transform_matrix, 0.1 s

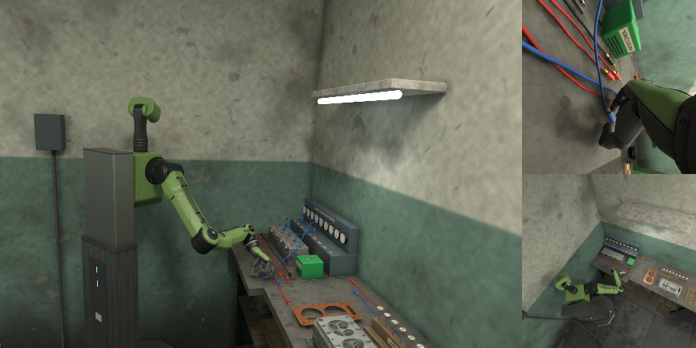R 287 -533 803, -50 -19 -84, 36 -93 0, 15, tips 17 26 106, 17 68 108, 6 43 74, -10 40 66. Base. Camera -885 -1331 1513, 81 57 -16, 58 -81 5
matrix: 0.785 0.360 -0.504 0.287 0.305 -0.933 -0.192 -0.533 -0.539 -0.003 -0.842 0.803; gripper: 0.015; thumb: 0.017 0.026 0.106; index: 0.017 0.068 0.108; middle: 0.006 0.043 0.074; ring: -0.010 0.040 0.066
base: 0.000 0.000 0.000

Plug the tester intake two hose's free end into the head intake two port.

matrix: 0.785 0.359 -0.504 0.286 0.305 -0.933 -0.190 -0.533 -0.539 -0.005 -0.843 0.801; ring: -0.010 0.041 0.066
